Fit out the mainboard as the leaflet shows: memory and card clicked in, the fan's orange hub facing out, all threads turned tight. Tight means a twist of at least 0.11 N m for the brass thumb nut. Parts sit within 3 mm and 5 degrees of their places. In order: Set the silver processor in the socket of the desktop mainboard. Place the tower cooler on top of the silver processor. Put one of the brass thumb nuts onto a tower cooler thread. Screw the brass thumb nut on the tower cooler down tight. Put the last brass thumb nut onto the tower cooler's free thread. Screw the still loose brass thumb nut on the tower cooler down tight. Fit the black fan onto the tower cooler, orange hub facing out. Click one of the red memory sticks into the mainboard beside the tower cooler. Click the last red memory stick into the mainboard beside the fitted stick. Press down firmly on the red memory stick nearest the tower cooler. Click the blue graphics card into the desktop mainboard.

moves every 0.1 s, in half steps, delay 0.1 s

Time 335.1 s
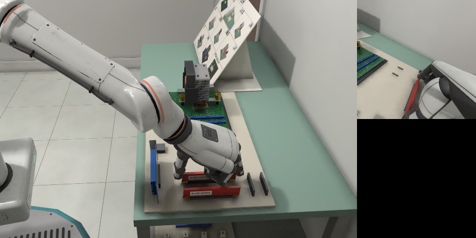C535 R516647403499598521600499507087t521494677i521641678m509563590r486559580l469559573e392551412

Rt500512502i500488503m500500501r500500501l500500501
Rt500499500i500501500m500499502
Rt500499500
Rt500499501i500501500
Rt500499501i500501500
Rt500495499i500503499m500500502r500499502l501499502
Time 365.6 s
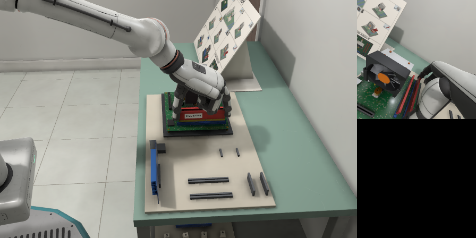C535 R514642457503599510600496505088t520492676i521638677m509564589r486561579l469560572e383548427

R500504500
R500504500
hold
hold
R500508498
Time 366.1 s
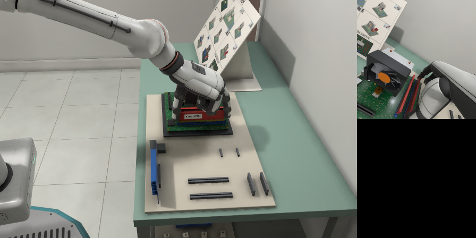C535 R514643457503599510600496505088t520492676i521638677m509564589r486561579l469560572e383548427

R500514498
R500518498
R500522498
R500526498
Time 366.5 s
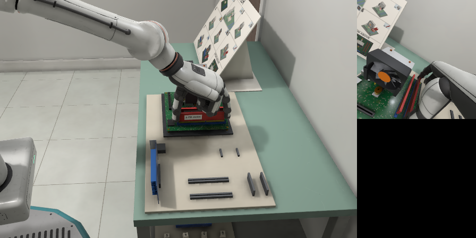C535 R514644457504599510600495505088t520491676i521637677m509564589r486561579l469560572e384548427

R500530498
hold
hold
R498520500
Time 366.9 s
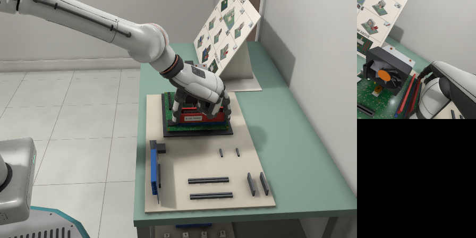C535 R515645457504599510600495505088t520491676i521637677m509564589r486561579l469560572e384548427

hold
hold
R498510500
R498502500
R500494500
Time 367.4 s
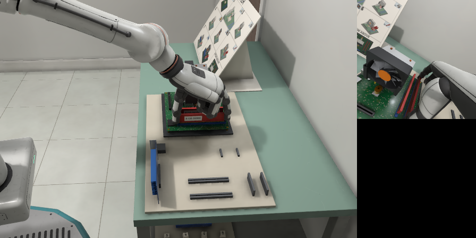C535 R515645457504599510600496505088t520491676i521637677m509564589r486561579l469560572e384548427

R500486500
hold
hold
hold
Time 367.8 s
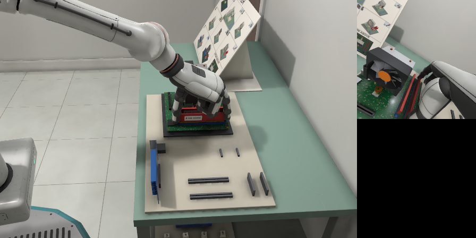C535 R515644457503599510600496505088t520491676i521637677m509564589r486561579l469560572e384548427

R498488498
hold
hold
R498488500
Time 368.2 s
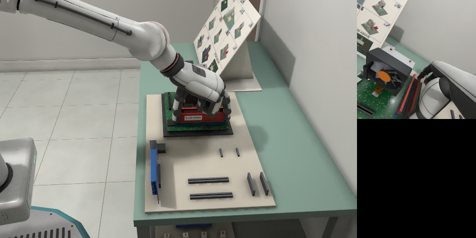C535 R515644457503599510600496505088t520491676i521637677m509564589r486561579l469560572e384548427

R498486500
hold
hold
hold
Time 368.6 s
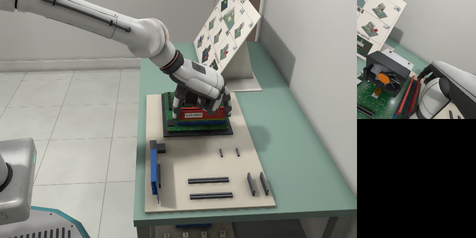C535 R515642457504599510600496505088t520491676i521637677m509564589r486561579l469560572e383548427

hold
hold
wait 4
R498498498
hold
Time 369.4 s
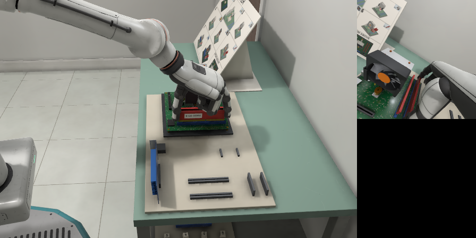C535 R515643457503599510600496505088t520491676i521637677m509564589r486561579l469560572e383548427

hold
hold
R498490500
R498484500
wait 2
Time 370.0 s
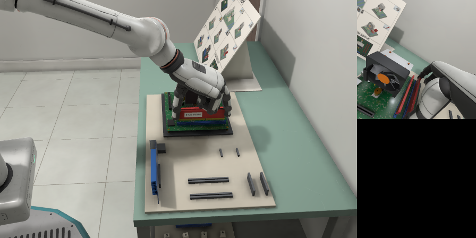C535 R515641457503599510600496505088t520491676i521637677m509564589r486561579l469560572e383548427

R498498498
hold
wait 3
R500502502498500500500
R500506502494500499500
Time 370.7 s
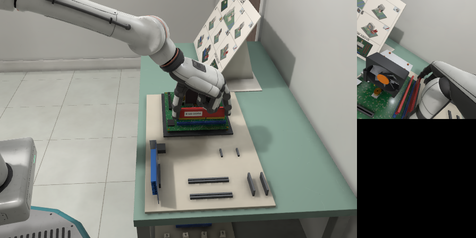C535 R515641456503599510600496505088t520491676i521637677m509564589r486561579l469560572e383548427

R500506502
hold
R498502500
R498504498
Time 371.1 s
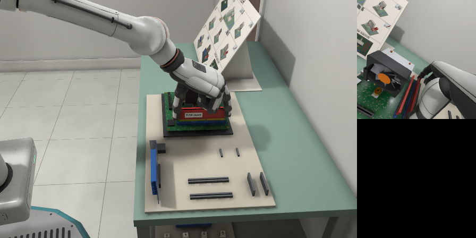C535 R515642457504600507600496505088t520491676i521637677m509564589r486561579l469560572e383548428

R498504498
R498504500
R500504500
R500504500
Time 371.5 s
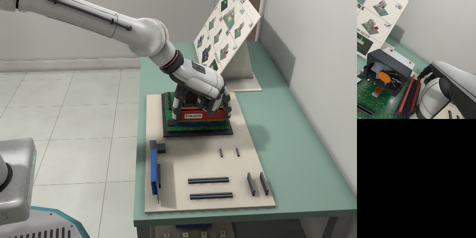C535 R515643457504600507600496506088t520491676i521637677m509564589r486561579l469560572e383548428

hold
hold
R500510498
R500516498
R500520498
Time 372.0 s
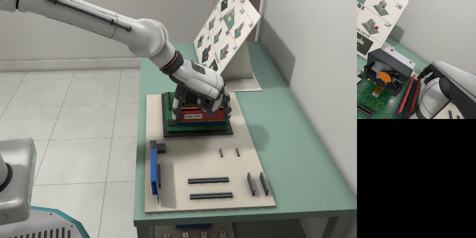C535 R515643457505600507600495506088t520491676i521637677m509564589r486561579l469560572e383548428

R500526498
hold
hold
hold
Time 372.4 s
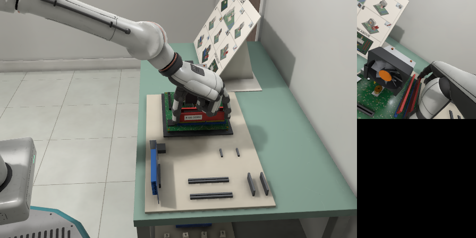C535 R515644457505600507600494506088t520491676i521637677m509564589r486561579l469560572e384548428

R500528498
R500534498
R500534498
hold
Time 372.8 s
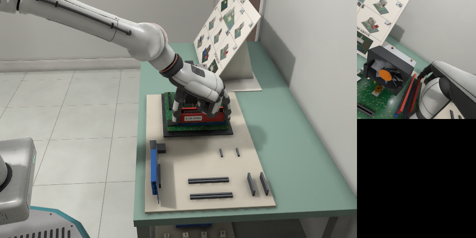C535 R515645457504600507600495506089t520490676i521637678m509564589r486561579l469560572e384548428

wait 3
R498518500
R498508500
R500498500
R500490500
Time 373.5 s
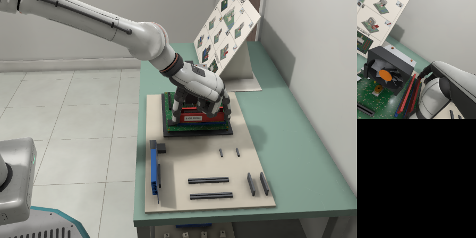C535 R515645457504600507600495506088t520491676i521637678m509564589r486561579l469560572e384548428

R500488500
hold
hold
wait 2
R498496498
